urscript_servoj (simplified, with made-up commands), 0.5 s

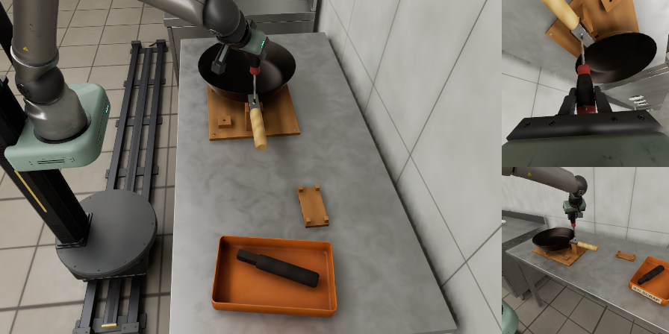R joints 32 22 17 90 39 61 -89, 619 -47 272, 38 55 -74, -82 57 1, 33. Torso joints 442. Base. Camera 519 -884 801, 7 65 -76, 99 -10 0
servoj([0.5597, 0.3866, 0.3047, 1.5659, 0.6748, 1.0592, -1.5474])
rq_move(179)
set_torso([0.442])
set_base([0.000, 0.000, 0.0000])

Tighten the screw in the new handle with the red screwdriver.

servoj([0.5016, 0.2754, 0.2626, 1.7330, 0.7082, 0.7893, -1.3208])
rq_move(202)
set_base([0.000, 0.000, -0.0003])
